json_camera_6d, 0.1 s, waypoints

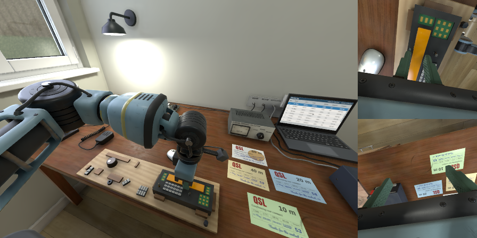R 381 177 176, 0 85 53, -95 -17 26, 110. L 29 200 389, 0 84 54, -33 51 -79, 27. Base. Camera 437, 0 -85 -53
{"right": {"position": [0.381, 0.177, 0.176], "rotation": [-0.313, 0.506, -0.803, -0.950, -0.167, 0.265], "gripper": 0.110}, "left": {"position": [0.029, 0.200, 0.389], "rotation": [0.943, 0.180, -0.279, -0.332, 0.508, -0.794], "gripper": 0.027}, "base": [0.000, 0.000, 0.000]}

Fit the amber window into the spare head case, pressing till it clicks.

{"right": {"position": [0.381, 0.177, 0.176], "rotation": [-0.313, 0.506, -0.804, -0.950, -0.167, 0.264], "gripper": 0.110}, "left": {"position": [0.021, 0.199, 0.391], "rotation": [0.946, 0.180, -0.271, -0.325, 0.509, -0.797], "gripper": 0.027}, "base": [0.000, 0.000, 0.000]}
